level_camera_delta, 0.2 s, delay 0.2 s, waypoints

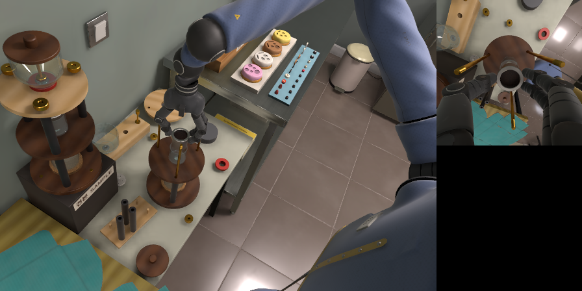R 27 770 653, 1 100 -1, 99 -2 -10, 49, tips 0 -36 176, 15 35 178, -15 35 178. Camera 1816, 14 77 62, 98 -18 0

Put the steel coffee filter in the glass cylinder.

R499508501503500503485t500510498i500493498m500493498
